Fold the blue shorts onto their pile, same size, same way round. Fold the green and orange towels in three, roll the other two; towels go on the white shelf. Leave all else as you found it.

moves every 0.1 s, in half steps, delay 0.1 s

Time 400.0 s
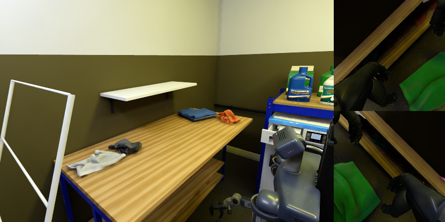C516 R586799522491599505411490544042t515518625i521575626m504576625r487577621l472578609e678744466 L542799480494599509559510420043t515482624i521424626m504424625r487423622l473421609e599744387

R500538500e498542501 L500538500e500542500
R500532500e500542500 L500532500e500542500
R500524500e500536500 L502524499e500536500
R500516500e500522500 L502516499e500522500
R500508500e500510500 L500508500e500510500
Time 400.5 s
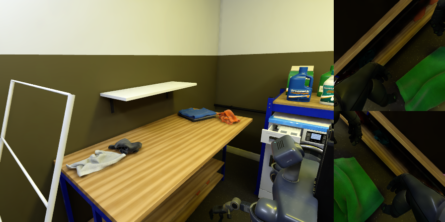C516 R586807522491599505411490544042t515518625i521575626m504576625r487577621l472578609e678754466 L542807480494599509559510420043t515482624i521424626m504424625r487423622l473421609e599754387

Le498502501
hold
hold
hold
Ri500501500 L498500501
R495506504499502498500t500494500i500506500m500506501r500506500l501505500 L495506506497500500500t500506500i500494500m500494500r500495500l500495500
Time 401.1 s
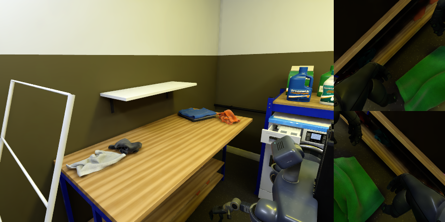C516 R586808522491599505411490544042t515518625i521576626m504576625r487577621l472578609e678754466 L542808480494599509559510420043t515482624i521424626m504424625r487423622l473421609e599754387

R489514506496504495500i500506500 L492514513496500498500
R484522509495506494500t500495500m500505500l500505500 L490522520492500496500l500496500
R481528511496508491500r500501500 L488530524491502494500
R480534513494508489500 L487536527490502493500
R480538513493510488500 L486538525488502491500
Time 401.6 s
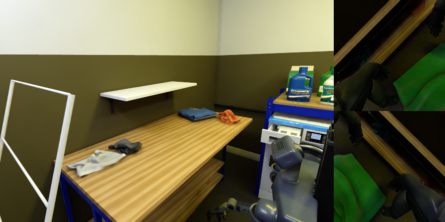C516 R581814525498600500413498550055t515512625i521581626m504582625r487582621l472585609e674756477 L539815486499600501559502419055t515488624i521418626m504418625r487418622l473416609e609755409

R483540510493510488500 L488538524490502493500
R484540509494510489500 L490540520490502493500
R487540510493508490500 L492542516490502493500
R490540507494508492500 L494540512491502494500
R494540505495506494500 L497540510492500496500
